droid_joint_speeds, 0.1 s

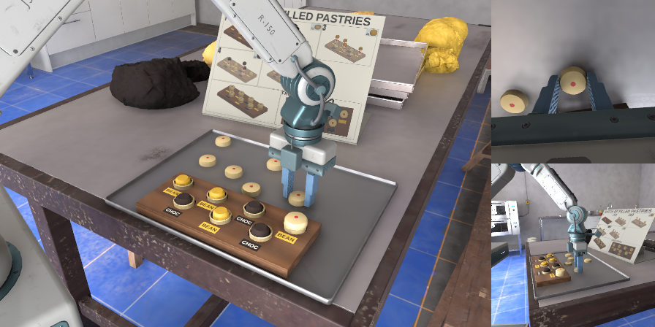R joints -1 45 -14 97 15 40 -32, 593 -89 21, 0 0 -100, 19 -98 0, 36. Torso joints 457. Base. Camera 107 -513 477, 55 65 -52, 76 -65 0

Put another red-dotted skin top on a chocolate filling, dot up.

[0.03, -0.35, -0.04, 0.31, -0.07, 0.04, -0.06, 0.67, 0.000, 0.000, 0.000, 0.00]
